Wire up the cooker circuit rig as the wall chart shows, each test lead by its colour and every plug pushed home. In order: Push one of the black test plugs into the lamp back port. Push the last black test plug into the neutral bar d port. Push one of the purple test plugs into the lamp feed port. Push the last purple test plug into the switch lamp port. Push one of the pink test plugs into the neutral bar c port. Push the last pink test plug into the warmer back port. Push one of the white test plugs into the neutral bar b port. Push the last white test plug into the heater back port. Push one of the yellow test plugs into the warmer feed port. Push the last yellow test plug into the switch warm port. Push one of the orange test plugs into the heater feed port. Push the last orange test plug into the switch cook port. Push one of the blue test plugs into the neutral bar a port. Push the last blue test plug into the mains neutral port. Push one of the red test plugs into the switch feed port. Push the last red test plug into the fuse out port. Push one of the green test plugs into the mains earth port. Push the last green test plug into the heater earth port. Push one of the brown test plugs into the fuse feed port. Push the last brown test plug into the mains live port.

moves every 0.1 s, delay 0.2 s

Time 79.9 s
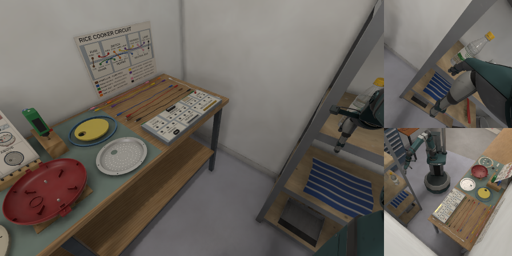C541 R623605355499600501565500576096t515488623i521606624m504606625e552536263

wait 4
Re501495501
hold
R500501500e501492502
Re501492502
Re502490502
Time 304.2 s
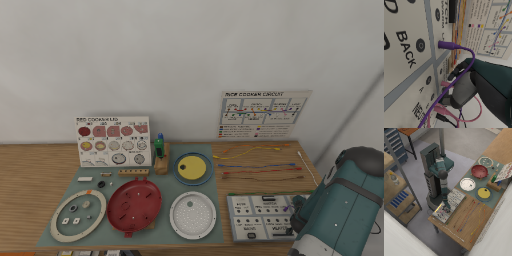C541 R637712344576564503496500600012t517528606i517566607m506543574e599586312

R485473499
R491463499500499500500
R497457500
R500454501501500500500
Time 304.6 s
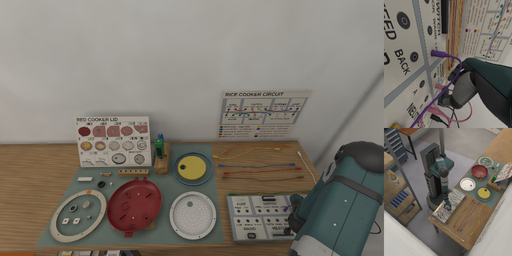C541 R631704344576564506493500600012t517528606i517566608m506543574e594576310

R502453503501501501500
R505458508503503505500
R510467515506507509500
R514479521509509512500
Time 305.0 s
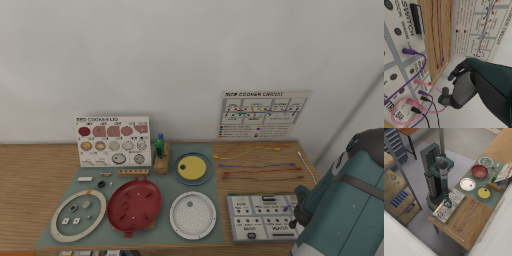C541 R631684345575565506493499600012t517528606i517566608m506543574e584559300

R515491524510510513500
R515498524510510513500
R514500524510510513500
R514501523510510513500
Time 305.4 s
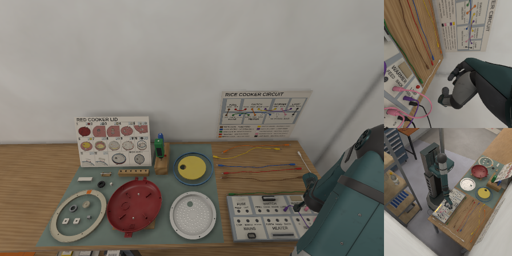C541 R636678353564577506508486599012t517528606i517566608m506543574e583557298

R514500524510510513500
R514500524510510513500
R514500523510510512500
R514501523510510512500
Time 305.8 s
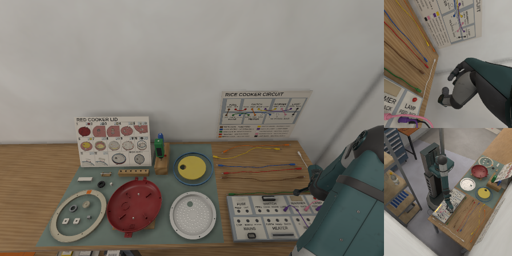C541 R641678363550586509526476593012t517528606i517566608m506543574e585560300

R514501523510511513500
R513501523510511513500
R514500523510511512500
R514501523510511512500
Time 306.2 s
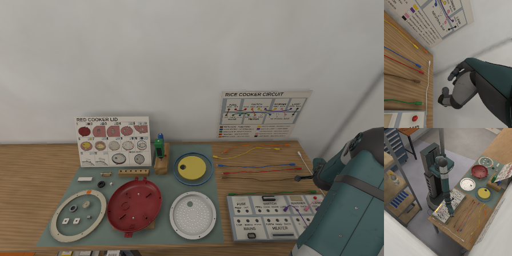C541 R647679373534593515545470584012t517528606i517566608m506543574e588564303

R514501522510511512500
R514501522510511512500
R514501522509511512500
R514501523509511512500
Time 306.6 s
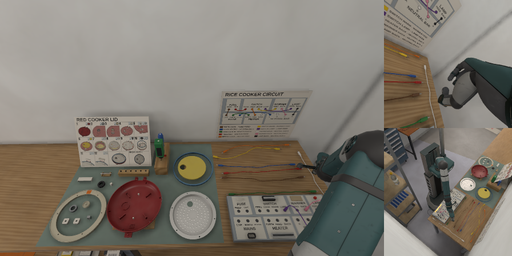C541 R652679383520595524563468571012t517528606i517566608m506543574e591570307

R514502523510511512500
R514502522510511512500
R514502522510511512500
R514504522509511512500
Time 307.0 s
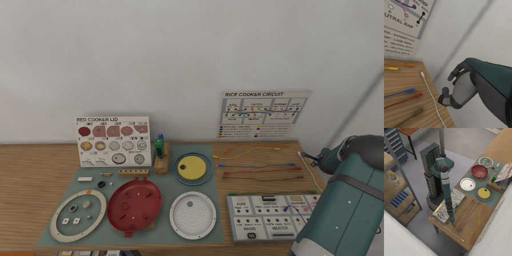C541 R658680393508593535579473556012t517528606i517566608m506543574e594577310

R514507522509511512500
R514509522510511512500
R514511522510511512500
R514514522510511512500
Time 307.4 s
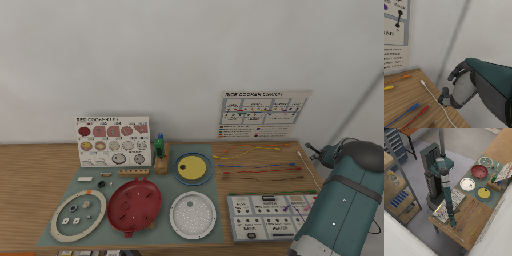C541 R663682403498588547590482539012t517528606i517566608m506543574e597586314

R514515521509511512500
R513514519508510511500
R510511515507508508500
R506507509505505505500
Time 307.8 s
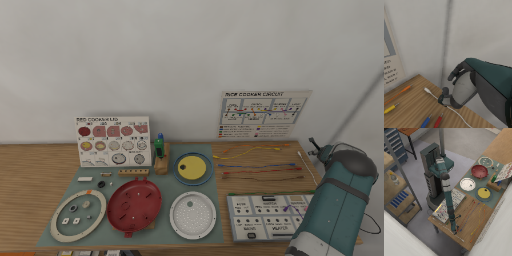C541 R668688412491580559597495522012t517528606i517566607m506543574e599600318

hold
hold
R501500499
hold
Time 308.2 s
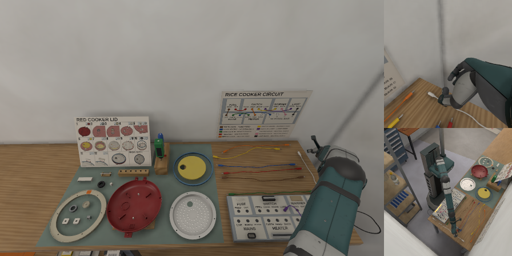C541 R670690416490576564599500516012t517528606i517566608m506543574e600604319

hold
R500502499
R500508499e500508500
R500517500e500517500
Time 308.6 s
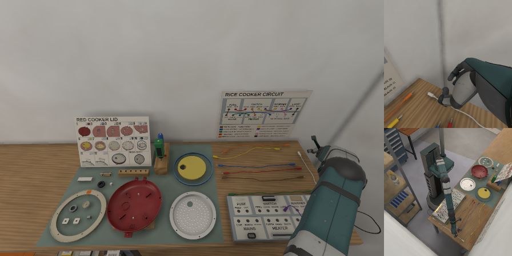C541 R671690416490576564599500516012t517528606i517566608m506543574e600604319

R500524500e500523500
R500526501e500525501
R500523500e500522500
R500519500e500519500
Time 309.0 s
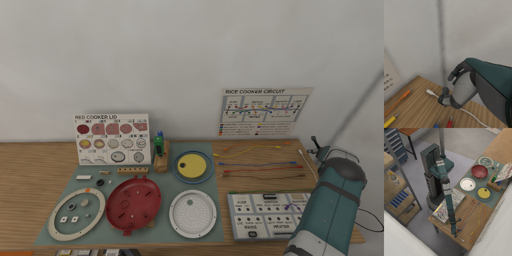C541 R671691416490577563599500516012t517528606i517566607m506543574e600606319

R500517500e500518500
R500518500e500518500
R500515500e500516500
R500508500e499510499
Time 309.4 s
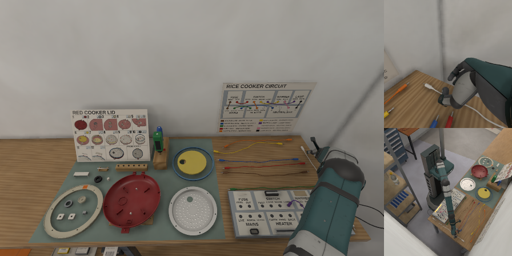C541 R671692416490577564599500516012t517528606i517566607m506543574e600607319

hold
hold
hold
hold
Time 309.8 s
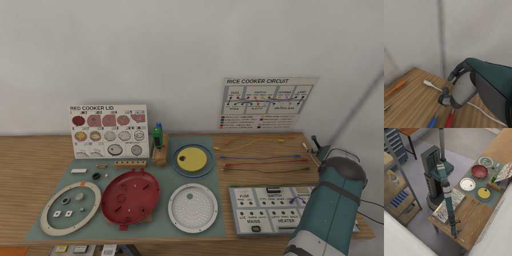C541 R671689416490576564599500516012t517528606i517566607m506543574e600604319

R501506506
R502512513500499500500
R503519520
R503522522500498500500
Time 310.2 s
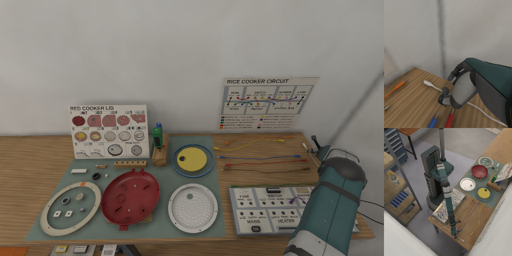C541 R671691418490576564599500516012t517528606i517566608m506543574e600609320

R502522516
R501520509
R501515503
R500510501
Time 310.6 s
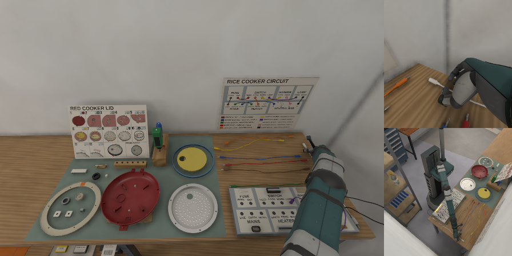C541 R672700425488577563598501518012t517528606i517566608m506543574e599628321

R501504500
hold
R500502500
Rt500504501i500496501
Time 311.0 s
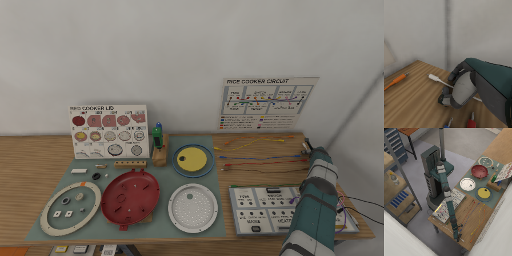C541 R672703426488577563598500518012t518528606i518566607m506543574e599632321

Rt500504500
Rt500504500i501495500
Rt500503500i501495500
Ri501495500
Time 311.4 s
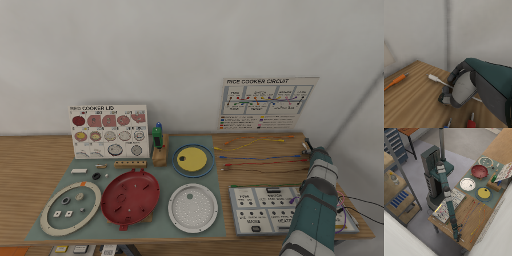C541 R672703426488576563598500518007t518531606i518563608m506543574e599632321

Rt499502500i500495500
Rt499502500i500495500
Rt499503500i500495500
Rt499503500i500495500
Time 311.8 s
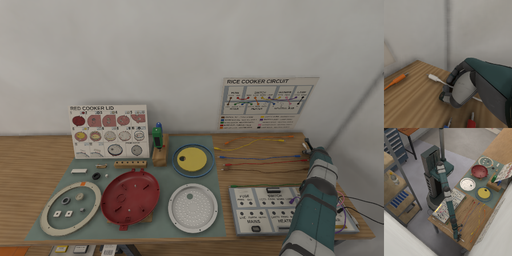C541 R672703426488577563598500518002t518534606i519557608m507543574e599632321

Rt500504500i501496500
Ri501495499
Rt500504500i501496499
Rt499503500i500496499
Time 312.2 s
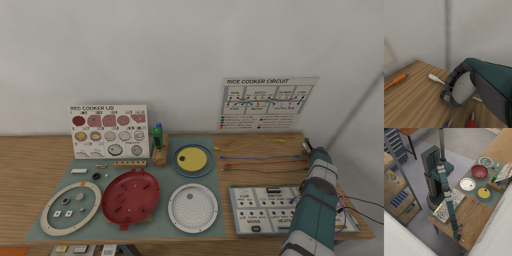C541 R672703426488577563598500518000t518537606i519552608m507543574e599632321

Rt499505500
Rt499503498i500497498
Rt500506497i501494496m500500497
R500501500t500508495i502492494
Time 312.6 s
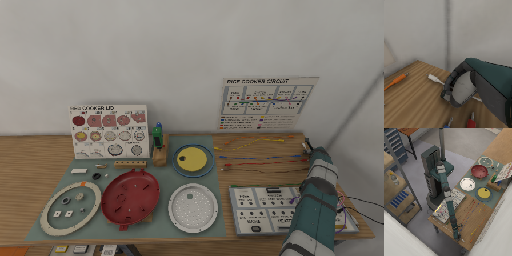C541 R672703426488576563598500518000t518537607i519551609m507543574e599632321

R499495500m500500497
R498487500m500500497
R494477501500499499500t500507497i501493496m500500497
R488471502498497499500t500505498i501495497m500500497
